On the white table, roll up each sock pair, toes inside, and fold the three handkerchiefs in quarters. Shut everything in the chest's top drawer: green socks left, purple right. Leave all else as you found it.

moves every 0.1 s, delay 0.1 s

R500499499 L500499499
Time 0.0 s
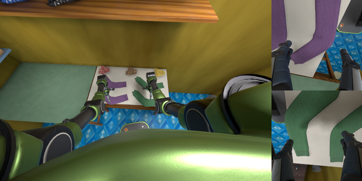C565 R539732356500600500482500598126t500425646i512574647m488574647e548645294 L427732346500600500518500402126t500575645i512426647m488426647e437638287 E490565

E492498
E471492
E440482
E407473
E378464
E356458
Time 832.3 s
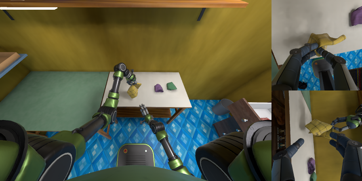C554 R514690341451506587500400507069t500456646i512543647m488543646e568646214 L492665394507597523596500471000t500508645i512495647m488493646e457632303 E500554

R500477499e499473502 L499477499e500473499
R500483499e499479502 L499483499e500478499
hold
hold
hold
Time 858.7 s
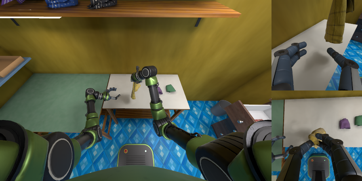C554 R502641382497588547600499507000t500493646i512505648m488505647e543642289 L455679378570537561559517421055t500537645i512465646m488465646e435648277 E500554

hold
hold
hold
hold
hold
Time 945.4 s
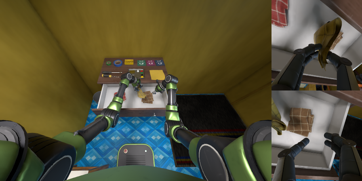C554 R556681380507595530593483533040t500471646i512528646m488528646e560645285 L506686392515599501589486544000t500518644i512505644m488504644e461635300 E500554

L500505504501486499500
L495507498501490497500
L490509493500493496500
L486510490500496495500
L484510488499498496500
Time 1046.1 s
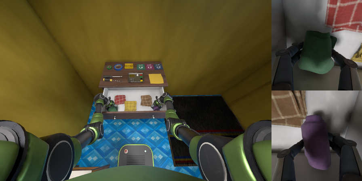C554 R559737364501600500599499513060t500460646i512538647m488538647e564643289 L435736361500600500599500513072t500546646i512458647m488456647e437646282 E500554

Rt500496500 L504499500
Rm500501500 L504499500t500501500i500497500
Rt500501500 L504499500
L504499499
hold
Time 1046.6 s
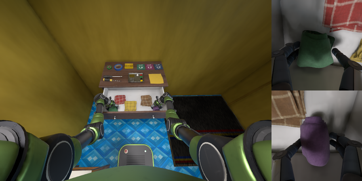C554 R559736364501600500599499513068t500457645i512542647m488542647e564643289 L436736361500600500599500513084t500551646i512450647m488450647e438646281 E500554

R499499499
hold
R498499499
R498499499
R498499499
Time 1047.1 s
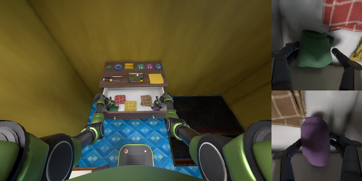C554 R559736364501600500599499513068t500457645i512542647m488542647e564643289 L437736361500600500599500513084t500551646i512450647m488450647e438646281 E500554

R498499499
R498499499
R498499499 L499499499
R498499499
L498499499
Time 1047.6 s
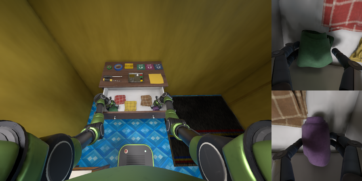C554 R558736364501600500599499513068t500457645i512542647m488542647e563643289 L436736361500600500599500513084t500551646i512450647m488450647e438646281 E500554

L498499499
L497499499
hold
hold
hold
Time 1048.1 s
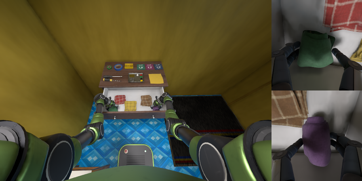C554 R558736364501600500599499513068t500457645i512542647m488542647e563643289 L436736361500600500599500513084t500551646i512450647m488450647e437646281 E500554

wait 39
R499499498t500492500i500508500m500508500 L499499499t500507500i500494500m500493500
L498499499
R498499498 L497499499
L496500499
R498499499
L497499499i500499500
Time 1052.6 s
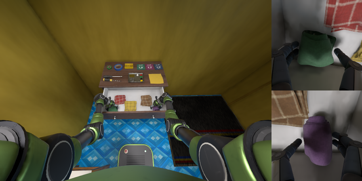C554 R557736364501600500599499513083t500449645i512549647m488550647e563644288 L435736361500600500599500513097t500558646i512444647m488444647e437646282 E500554

L498499499
hold
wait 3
R500499500
R500497501500500499500 L500497500
R500493502500500497500 L501494501
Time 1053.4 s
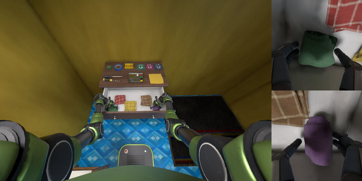C554 R557736364501600500599499513083t500449645i512550647m488550647e563644288 L434736361500600500599500513097t500558646i512444647m488444647e437646282 E500554

R500488503500500495500 L501489503
R499484504501500494500 L501485504
R499481505501500494500 L501481505
R499479506501500494500 L501479505
R499478506500500495500 L502478505
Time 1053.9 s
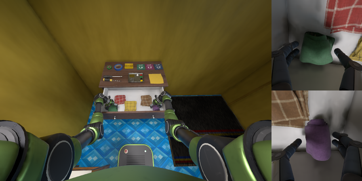C554 R557731366507600501599493513083t500449645i512550647m488550647e561645286 L434731363500600500599500514097t500558646i512444647m488444647e437646281 E500554

R499478506500500496500 L503477505
R498477505500500497500 L503477505
R498477504501500497500 L504477504
R497477503502500498500 L504477503
R497477502503500499500 L505477501502500500500
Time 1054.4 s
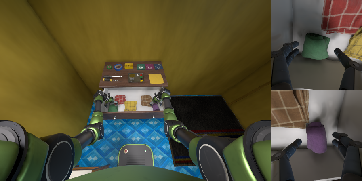C554 R557722368513599501598487513083t500449645i512550647m488550647e560645285 L435722365500600500599500513097t500558646i512444647m488444647e438647281 E500554

R497477501504500500500 L505477501503501500500
R497477500504501501500 L506477500503501500500
R497477499504501502500 L507477500503501500500
R497477500505501502500 L507477500504501500500
R497478500505501502500 L508478500504501500500
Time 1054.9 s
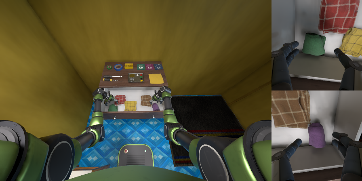C554 R555713369512599507598487512083t500449645i512550647m488550647e560647281 L437713366499600504599500512097t500558646i512444647m488444647e439648277 E500554

R496478500505500502500 L508478500504501500500
R496479499504500502500 L508479500503501500500
R495480499504500501500 L508480499503501500500
R496484499503501501500 L507484499503501500500
R497487499503501501500 L506487499
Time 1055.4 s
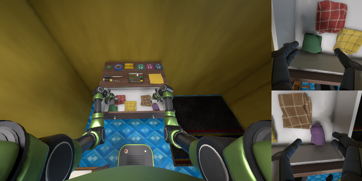C554 R553705370510599513599489511083t500449645i512550647m488550647e559648278 L441705367499600509599500511097t500558646i512444647m488444647e441649274 E500554

R498492499 L504492499
hold
hold
hold
R499496496501500500500t500504500i500496500m500496500 L500496498501500501500
R497492492503500501500t500505500i500495500m500495500 L500493496503500501500
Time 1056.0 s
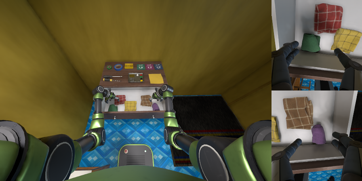C554 R553703370509599515599490510083t500449645i512550647m488550647e559649276 L442703367499599510599499511097t500558646i512444647m488444647e441649274 E500554

R494486486505500501500t500505500i500495500 L500487493505500501500
R491481480507500502500t500505500i500495500m500495500 L500482490507501501500
R487477476508500502500t500505500i500495500m500495500 L500479488509501501500
R485476474509500503500t500505500i500495500m500495500 L500477488510501501500
R483478473510500503500t500505500i500495500m500495500 L500476487510501501500
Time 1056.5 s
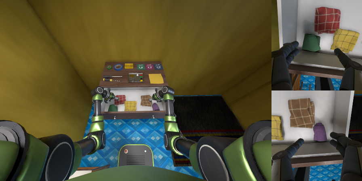C554 R550696364507597522599491509068t500457645i512542647m488542647e558652265 L442697364498598518600500510097t500558646i512444647m488444647e442651266 E500554

R482480473510500503500t500505500i500495500m500495500 L500476487510501501500
R480484472511501503500t500505500i500495500m500495500 L500475486511501501500
R478487471511501504500t500505500i500495500m500495500 L500475486511501501500
R476492470512501504500t500505500i500495500m500495500 L500475485512501501500
R474495470513501503500t500505500i500495500m500495500 L500476485512501501500
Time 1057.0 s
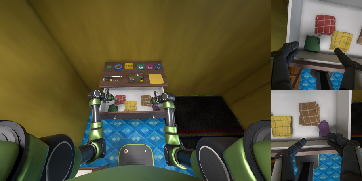C554 R541689352502593538600495507052t500465645i512534647m488535647e557654247 L442686359497594534600500508097t500558646i512444647m488444647e444653256 E500554

R474497471513501503500t500505500i500495500m500495500 L500478485511501501500
R473498472512501502500t500505500i500495500m500495500 L500479485511501501500
R473498473512500503500t500505500i500495500m500495500 L500480485511501501500
R472498473512500503500t500505500i500495500m500495500 L500481486511501501500
R471499474512500503500t500505500i500495500m500495500 L500481486510501500500
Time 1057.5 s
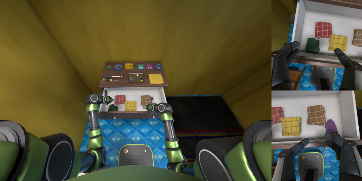C554 R531688343500586552600497505039t500472645i512528647m488528647e560652228 L442678355496588547600500507097t500558646i512444647m488444647e447654246 E500554

R470499475512501502500t500505500i500495500m500495500 L500482486510501500500
R469500477512501502500t500505500i500495500m500495500 L500482487511502501500
R467500479512501502500t500505500i500495500m500495500 L500483488511502501500
R466500481512500502500t500505500i500495500m500495500 L500483489510501501500
R466501483511500502500t500505500i500495500m500495500 L500483489509501500500
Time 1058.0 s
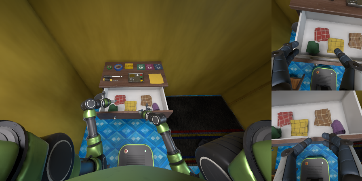C554 R518688334499576565600499503024t500479645i512521647m488521647e569648218 L442671350497580560600500505097t500558646i512444647m488444647e449653237 E500554

R465502485510500501500t500505500i500495500m500495500 L500484490508501500500
R464503487510500501500t500505500i500495500m500495500 L499485491508501500500
R464503488509499501500t500505500i500495500m500494500 L499487492508501500500
R466504490509499501500t500505500i500495500m500494500 L499488493507501500500
R472503492507499501500t500505500i500495500m500494500 L499491494506500501500
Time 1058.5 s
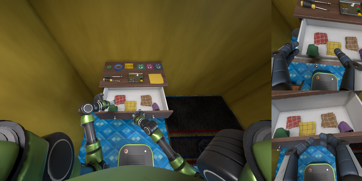C554 R503689329498566575600499503008t500488645i512513647m488513647e579648223 L441665347497572569600500504097t500558646i512444647m488444647e452652230 E500554

R478502494506500501500t500505500i500495500m500494500 L499493495504500501500
R486501496t500505500i500495500m500494500 L500495497503500500500
Rt500504500i500495500m500495500
Rt500502499i500498499m500498499 L500499499
Rt500505498i500496498m500495498
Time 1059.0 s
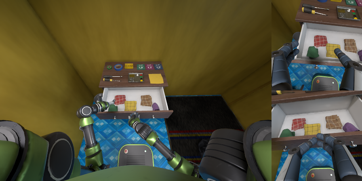C554 R497690327498562579600500503000t500494646i512507647m488506647e580648226 L441663346497569572600500504097t500558646i512444647m488444647e453652228 E500554

Rt500508496i500494497m500493497
Rt500508496m500493497
Rt500502499i500499500m500498499
Rt500501500
R500503499e500504500 L500504499e500504500
R500510499e500511500 L500511499e500511500
R500520499e500520500 L500520499e500520500
R500528500e499526500 L500528499e500526500
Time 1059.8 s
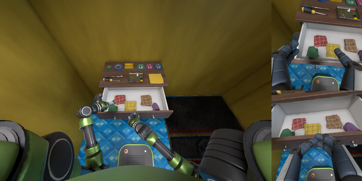C554 R497690327498562579600500503000t500495645i512505646m488504646e580649226 L441663346497569572600500504097t500558646i512444647m488444647e453653228 E500554

R500533500e499529500 L500533500e500528499
R500533500e499529500 L500533500e500528499
R500531499e500528500 L501530500e500528499
R500529499e500528500 L501528499e500528499
R500528499e500528500 L500528499e500528500
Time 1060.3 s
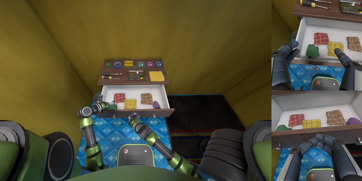C554 R497691327498562579600500503000t500495645i512505646m488504646e580650227 L441665346497569572600500504097t500558646i512444647m488444647e453653228 E500554

R500527499e500528500 L500527499e500528500
R500526499e500528500 L500526499e500528501
R500524500e500528499 L500524499e499528501
R500519500e500526499 L500519499e499527503
Le499519503
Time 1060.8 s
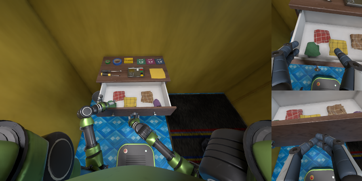C554 R497691327497562579600500503000t500495645i512505646m488504646e580649226 L441664346497569572600500504097t500558646i512444647m488444647e453653228 E500554

R500505499
hold
hold
hold
R501500502
R500500505
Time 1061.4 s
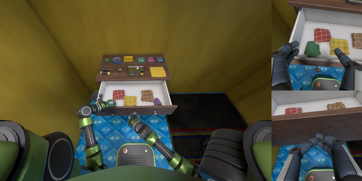C554 R497690327497562579600500503000t500495645i512505646m488504646e580648226 L441662346497569572600500504097t500558646i512444647m488444647e453652228 E500554

R500500508
R500500509
R500500508
R500500508
R500500507
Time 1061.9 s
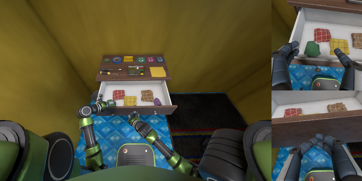C554 R497690331498562579600500503000t500495645i512505646m488504646e577649227 L441663346497569572600500504097t500558646i512444647m488444647e453652228 E500554

R500499507
R500499507
R499499509
R499499512
R499499515
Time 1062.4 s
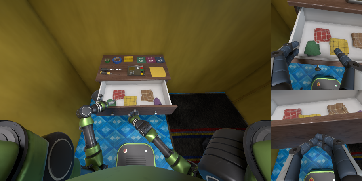C554 R497690334498562579600500503000t500495645i512505646m488504646e575650228 L441662346497569572600500504097t500558646i512444647m488444647e453652229 E500554

R499499517
R499499519
R499499521 L500500500
R499499523
R499499526
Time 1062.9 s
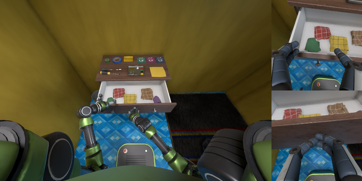C554 R497690340498562579600500503000t500495645i512505646m488504646e570651231 L441663346497569572600500504097t500558646i512444647m488444647e453652229 E500554

R499499527
R499499529
R499499529
R499499530
R499499530
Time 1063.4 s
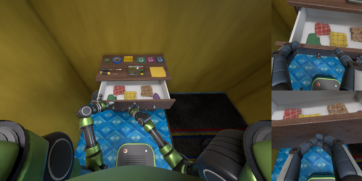C554 R497690350498562579600500503000t500495645i512505646m488504646e564653237 L441663346497569572600500504097t500558646i512444647m488444647e453652228 E500554

R498499530
R499499530
R498499530
R499499529
R499499529
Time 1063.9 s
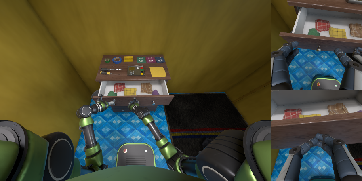C554 R496690362498562579600500503000t500496645i512505646m488504646e558654245 L441663346497569572600500504097t500558646i512444647m488444647e453652228 E500554

R499499529
R499499530
R499499530
R499499530
R499499530
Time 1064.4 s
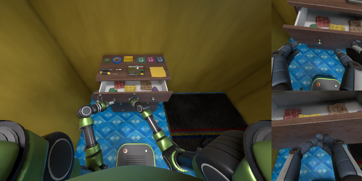C554 R496690373498562579600500503000t500496645i512505646m488504646e554653254 L441663346497569572600500504097t500558646i512444647m488444647e453652228 E500554

R499499529
R499498528
R499498527
R499499526
R499499524
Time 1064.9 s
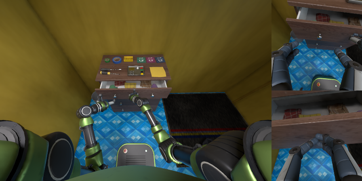C554 R496690384498562579600500503000t500496645i512505646m488504646e550652262 L441663346497569572600500504097t500558646i512444647m488444647e453652228 E500554

R499499523
R499498521
R499498519
R499498517
R499498516
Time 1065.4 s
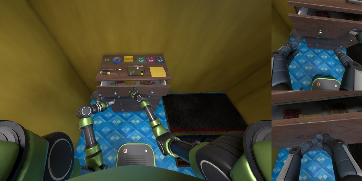C554 R495690392498562579600500503000t500496645i512505646m488504646e548651269 L441663346497569572600500504097t500558646i512444647m488444647e453652228 E500554

R500499515
R500499513
R500499509
hold
hold
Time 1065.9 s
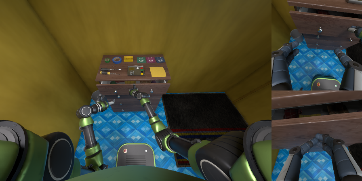C554 R495690396498562579600500503000t500496645i512505646m488504646e546649273 L441663346497569572600500504097t500558646i512444647m488444647e453652228 E500554

hold
hold
R499498503
R499498505
R499498507
R500499508
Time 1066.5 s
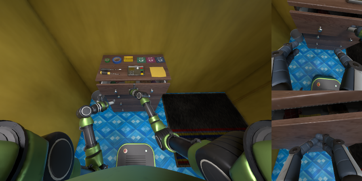C554 R495690398498562579600500503000t500496645i512505646m488504646e546649274 L441663346497569572600500504097t500558646i512444647m488444647e453652228 E500554

R500499508
R500499507
R499499507
R499498507
R499498507
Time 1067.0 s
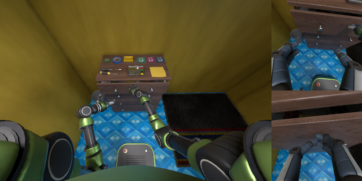C554 R495690400498562579600500503000t500496645i512505646m488504646e545648277 L441663346497569572600500504097t500558646i512444647m488444647e453652228 E500554

R500498507
R500499507
R500499507
R500499507
R500498507
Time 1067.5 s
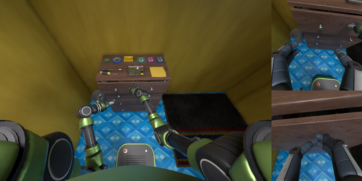C554 R495690403498562579600500503000t500496645i512505646m488504646e545647279 L441663346497569572600500504097t500558646i512444647m488444647e453652228 E500554

R500498508
R500499508
R500499508
R500499507
R500498507
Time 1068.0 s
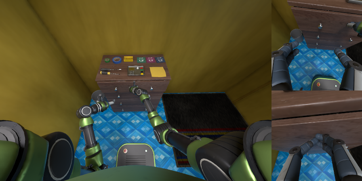C554 R495690405498562579600500503000t500496645i512505646m488504646e544646281 L441663346497569572600500504097t500558646i512444647m488444647e453652228 E500554

R500498507
R499498507
R499498507
R499499507
R500499507
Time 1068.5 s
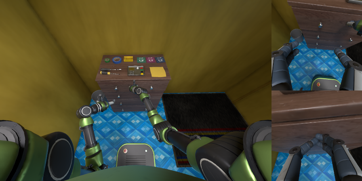C554 R495690408498562579600500503000t500496645i512505646m488504646e543645284 L441663345497569572600500504097t500558646i512444647m488444647e453652228 E500554

R500499506
R500499505
R500499505
R501499505
R501499505
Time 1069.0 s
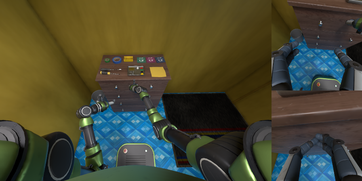C554 R495690411498562579600500503000t500496645i512505646m488504646e543644286 L441663345497569572600500504097t500558646i512444647m488444647e453652228 E500554

R500499505
R500499505
R500499506
R500499508
R500498510
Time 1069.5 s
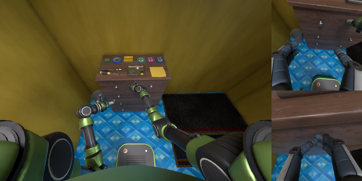C554 R495690412498562579600500503000t500496645i512504645m488504646e542643289 L441662346497569572600500504097t500558646i512444647m488444647e453652229 E500554

R500499500
hold
hold
hold
hold
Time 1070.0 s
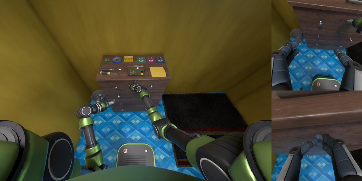C554 R495690411498562579600500503000t500496645i512505645m488504646e543643287 L441663346497569572600500504097t500558646i512444647m488444647e453652228 E500554

hold
R500498496
R500498491
R500499486
R500499484
R501499487
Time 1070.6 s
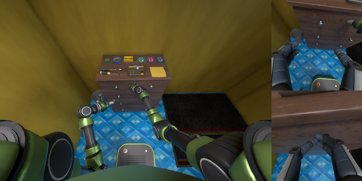C554 R495690408498562579600500503000t500496645i512505646m488504646e543645284 L441663345497569572600500504097t500558646i512444647m488444647e453652227 E500554

hold
hold
hold
hold
R500499499
